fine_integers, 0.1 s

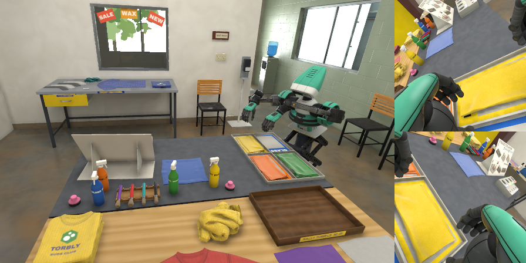R 652 -109 159, 3 6 -100, 99 13 4, 52, tips 15 13 124, 21 80 125, 4 81 126, -13 81 122, -27 83 110. L 657 79 157, 2 -7 -100, -98 18 -3, 52, tips 15 -13 124, 21 -80 125, 4 -80 125, -13 -81 121, -28 -83 110. Base. Camera 1956 1055 806, -52 -75 -41, -83 56 4
65153,-10934,15945,-20638,-23502,-1038,5201,1503,1342,12437,2136,8026,12513,367,8061,12552,-1292,8091,12165,-2729,8291,10963,65736,7884,15733,19917,-23859,1009,5190,1468,-1328,12433,2123,-8037,12505,381,-8001,12535,-1278,-8094,12129,-2775,-8290,10957,0,0,0

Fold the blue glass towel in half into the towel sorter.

65155,-11301,15915,-20626,-23476,-1083,5229,1523,1357,12436,2132,8046,12514,370,8076,12552,-1287,8028,12169,-2719,8293,10963,65719,7510,15772,19926,-23886,963,5178,1480,-1379,12432,2119,-8057,12507,387,-7930,12532,-1275,-8131,12131,-2778,-8308,10955,383,-2574,396
